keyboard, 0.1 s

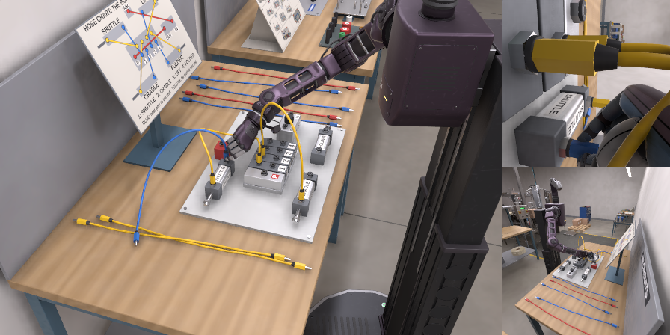R -72 905 1150, -74 67 -3, -5 -9 -99, 0, tips 5 33 102, 13 52 106, 6 38 52, -9 36 47, -18 35 42. Base. Camera 1839, 0 64 77, 100 1 0

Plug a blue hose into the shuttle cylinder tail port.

> r3 s1 thumb -7 -13 7 index -3 15 8
